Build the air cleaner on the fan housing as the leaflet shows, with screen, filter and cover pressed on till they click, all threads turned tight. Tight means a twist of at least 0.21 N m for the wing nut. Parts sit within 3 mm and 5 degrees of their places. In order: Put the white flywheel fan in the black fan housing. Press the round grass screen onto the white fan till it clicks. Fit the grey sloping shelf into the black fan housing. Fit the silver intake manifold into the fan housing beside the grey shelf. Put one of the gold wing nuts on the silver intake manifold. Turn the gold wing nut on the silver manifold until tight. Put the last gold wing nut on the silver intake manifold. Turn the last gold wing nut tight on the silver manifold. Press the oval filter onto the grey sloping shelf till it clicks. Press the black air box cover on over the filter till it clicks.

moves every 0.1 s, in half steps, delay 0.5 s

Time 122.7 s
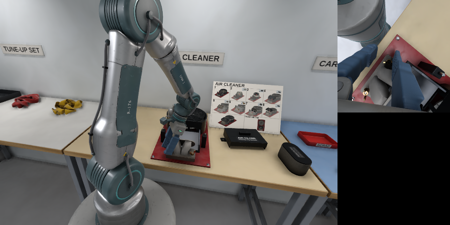C527 R497621396464593492480501598040e479493350

R500438496502498496540
R508424492502496498540
R547446493504488496540
R585478493506478494523
R609498494506472494500
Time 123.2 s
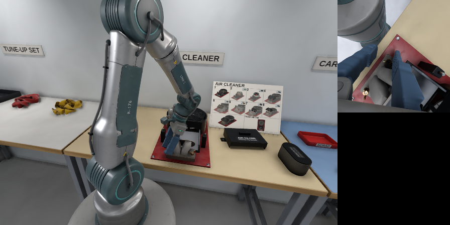C527 R497621396464593492480501598040e479493350

R613500493506470494500
R611500491506470494500
R609500490506470492500
R609500490506470492500
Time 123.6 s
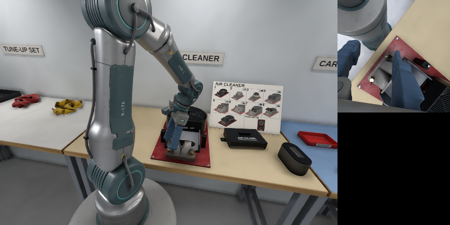C527 R501608395467594493476499597080e473491342

R611500493506470492500
R611500493506470492500
R611500493506472492500
R611500493506472492500
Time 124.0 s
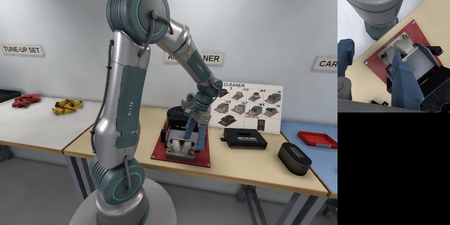C527 R524608394472596491457495590084e483494348

R611500493506470492500
R611500493506470492500
R611500493506470492500
R611500493506470492500
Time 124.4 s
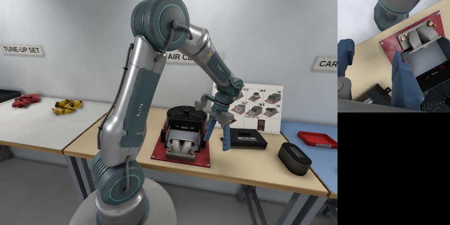C527 R550608392479597491437494577084e497499353

R611500493506472492500
R611500493506472492500
R611500493508470492500
R611500493508470492500
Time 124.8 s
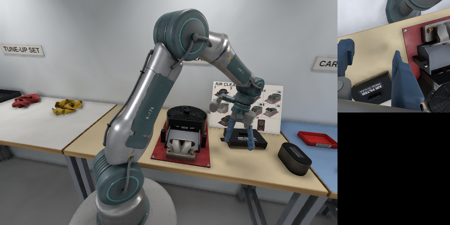C527 R571608391484598491423493564084e507503355

R609500492506472492500
R611500495506472492500
R609500494506470492500
R605502494506472492500
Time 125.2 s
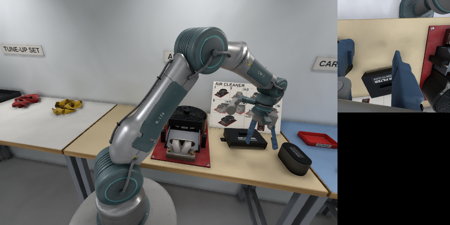C527 R597608390490599493410494544084e523514357

R596504496506474492500
R564516496504484494500
R530524498502492496500
R506516498
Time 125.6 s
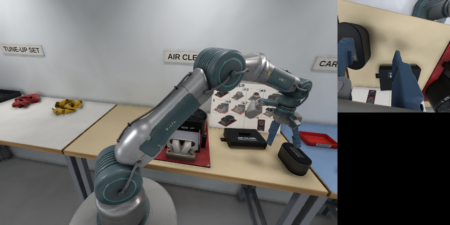C527 R620608389495600497403496524084e538528358

hold
hold
R498498500
R498500500
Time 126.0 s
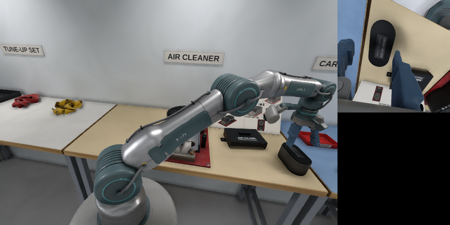C527 R637611388499600500400499509084e547542358

R494512500
R490526497500502500500
R490534497
R494534498
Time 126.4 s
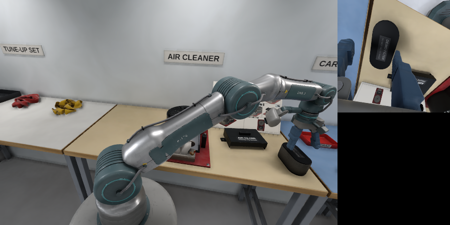C527 R638612388500600500400500508084e548542358

R498534500
R498534498
R500522498
R502508498
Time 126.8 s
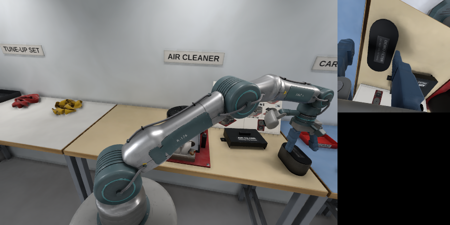C527 R637616388500600500400500509084e547541358

R502498498
R500498498
hold
R498498498500500500480
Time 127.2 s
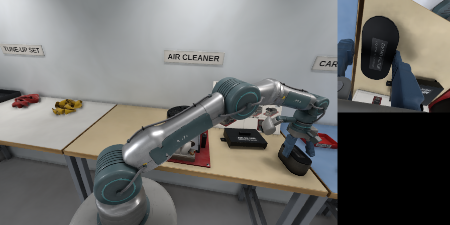C527 R637624388499600500400499509084e548543359

hold
hold
hold
hold
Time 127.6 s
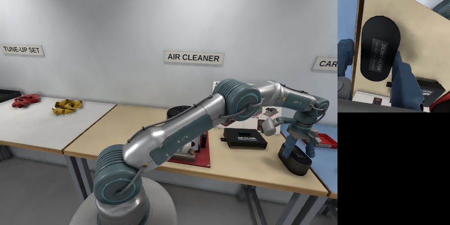C527 R637624388500600500400500509084e548544359

hold
R498496498500500500490
R498490498
R498482498
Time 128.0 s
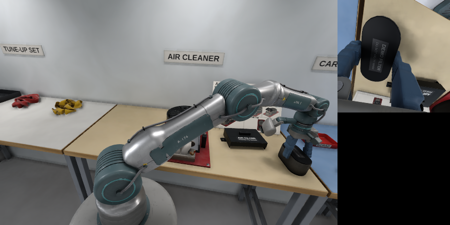C527 R638624388500600500400500509070e548544359

R498476498
R498478500
R498484500
hold
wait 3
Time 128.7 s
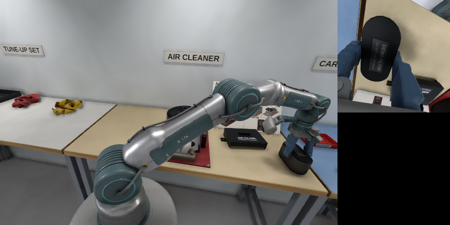C527 R638621388499600500400499509070e548543358

hold
R496496498
hold
R496496498
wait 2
R500492502502510506500
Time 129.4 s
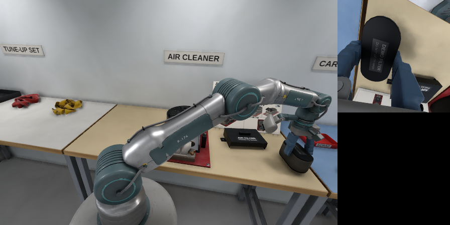C527 R637620388499600500400499509070e548543358

R498486506501520514500
R488482505503528524500
R472478502506534530500
R460478496510538533500
R454478493514538533500
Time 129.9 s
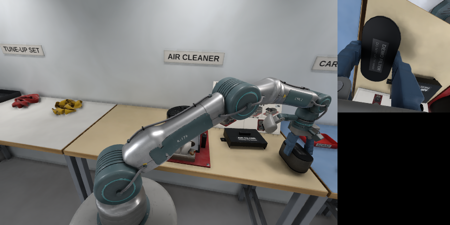C527 R637620388499600500400499510070e549544359

R458480494516538531500
R466482494518540531500
R476486495520540529500
R488488495522540527500
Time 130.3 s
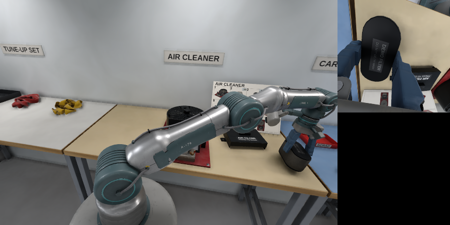C527 R635617389484599504405484528070e554556359

R498490496525540526500
R508492496525538524500
R520494495527538522500
R528498494529540520500
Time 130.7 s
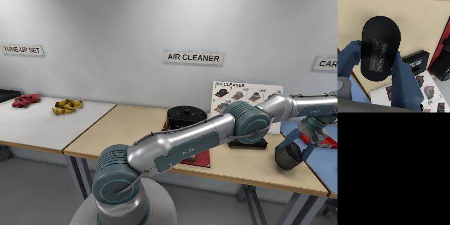C527 R627613388464590525426457552070e558561351

R533502488531540518500
R533500486531540516500
R517502487529536512500
R499504486528534508500
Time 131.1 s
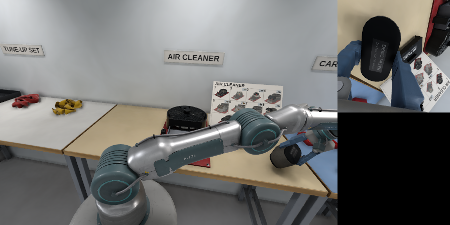C527 R628612388460578547449438559070e560563344

R485504485524532505500
R483504487518526505500
R486504491512516503500
hold
